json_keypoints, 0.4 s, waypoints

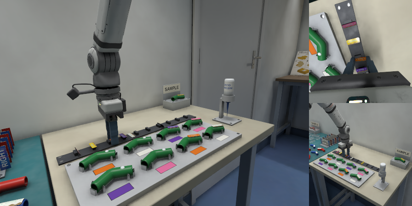R 588 180 17, 0 0 -100, 100 8 0, 35. Camera 113 238 235, 89 -37 -25, -39 -92 -4
{"arm": {"points": [588.6, 179.9, 137.0, 561.0, 178.1, 17.1, 615.4, 182.6, 16.9]}}

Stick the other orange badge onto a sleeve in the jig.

{"arm": {"points": [585.8, 179.3, 137.8, 559.6, 177.6, 17.8, 611.8, 181.9, 17.7]}}
